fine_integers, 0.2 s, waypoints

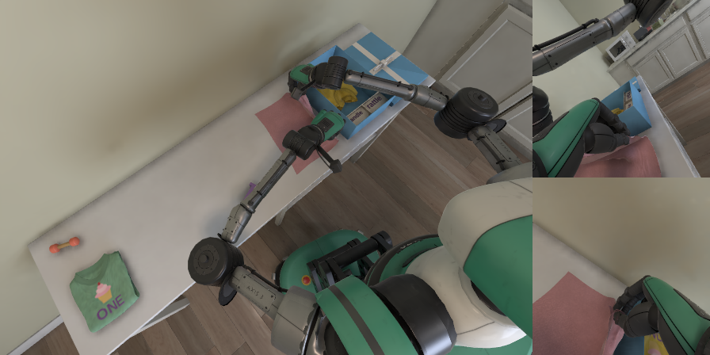R 680 -33 93, 6 -4 -100, 99 15 5, 0, tips 15 43 123, 22 56 125, 4 56 125, -12 51 122, -28 53 109. L 494 -65 97, 13 -37 -92, -33 86 -39, 0, tips 14 -42 126, 22 -52 126, 4 -48 126, -12 -47 122, -28 -49 109. Base. Camera 236 293 759, 30 -15 -94, -42 -91 1
68000,-3294,9334,20038,23278,59,0,1547,4292,12263,2152,5638,12516,396,5644,12540,-1236,5139,12188,-2781,5287,10887,49445,-6480,9676,-5468,29701,-6102,0,1449,-4208,12560,2164,-5158,12601,379,-4822,12630,-1249,-4735,12178,-2790,-4885,10916,0,0,0

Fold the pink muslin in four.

67597,-2099,9173,19972,23219,-72,0,1636,5081,11977,2083,4866,12225,440,5249,12368,-1235,5165,12183,-2772,5371,10888,48970,-5087,9531,-5436,29676,-6005,42,1626,-5902,11988,1962,-4010,12215,421,-4348,12400,-1247,-4797,12174,-2786,-4948,10912,0,6,-3
